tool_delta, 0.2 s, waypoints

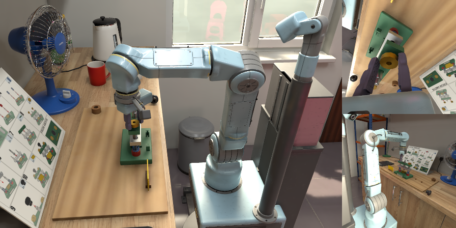R -113 511 726, 0 100 1, -67 1 -74, 37. Base. Camera 664, 1 54 84, 100 -1 0

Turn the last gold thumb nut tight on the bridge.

R508499500500500442499 B500500500
